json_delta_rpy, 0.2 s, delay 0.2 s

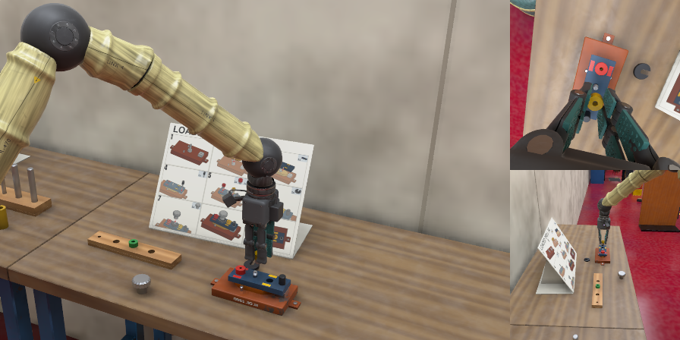R 534 -760 121, 0 0 -100, 95 -32 0, 20. Base. Camera -684 -875 875, 91 9 -41, 11 -99 2

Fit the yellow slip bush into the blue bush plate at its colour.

{"arm": {"position": {"x": -1.4, "y": -3.6, "z": -8.8}, "rotation": {"roll": 0.1, "pitch": -0.2, "yaw": 0.5}, "grip": 0.00}}
